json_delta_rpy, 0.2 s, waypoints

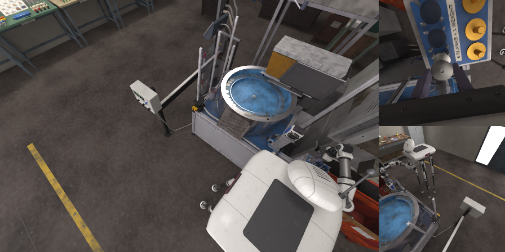R 716 -233 101, 0 0 -100, -100 -5 0, 44. Base. Camera -214 325 1235, 34 33 -88, 68 -73 -1

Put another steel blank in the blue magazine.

{"arm": {"position": {"x": 0.0, "y": 0.0, "z": -0.1}, "rotation": {"roll": 0.0, "pitch": 0.0, "yaw": -0.2}, "grip": 0.31}, "base": {"forward": -0.2, "left": 0.1, "turn_left": 0.0}}
